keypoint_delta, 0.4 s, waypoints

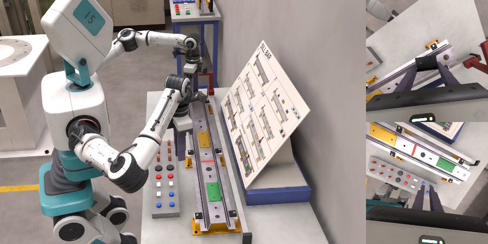R -30 768 976, 0 100 -1, 33 0 -94, 16. L 25 849 1536, 0 100 0, 32 0 95, 69. Base. Camera 982, -2 55 84, 100 3 0

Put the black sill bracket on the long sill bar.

R500500500500500500500500500 L530497462473501495532501506 B500500500
